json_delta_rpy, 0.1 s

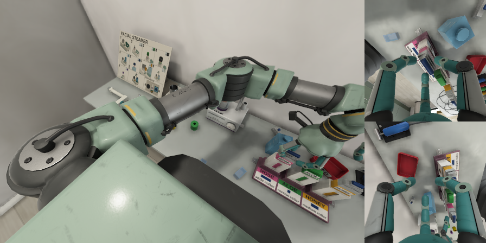R 526 -359 198, 1 0 -100, -74 68 -1, 47, tips 0 -31 147, 27 16 147, -28 16 147. L 446 -169 166, 0 0 -100, 100 0 0, 42, tips 0 30 146, 25 -14 147, -25 -14 147. Base. Camera 87 38 602, 48 34 -81, 58 -82 -1

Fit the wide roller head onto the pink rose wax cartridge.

{"right": {"position": {"x": 17.3, "y": 18.1, "z": -1.7}, "rotation": {"roll": 0.0, "pitch": -0.5, "yaw": 0.0}}, "left": {"position": {"x": 0.1, "y": 11.8, "z": 11.6}, "rotation": {"roll": 0.1, "pitch": 0.1, "yaw": 2.0}, "grip": 0.33, "thumb": {"thumb_x": 0.0, "thumb_y": -1.1, "thumb_z": 0.9}, "index": {"index_x": -2.6, "index_y": 0.8, "index_z": -0.1}, "middle": {"middle_x": 3.8, "middle_y": 1.7, "middle_z": -0.5}}}
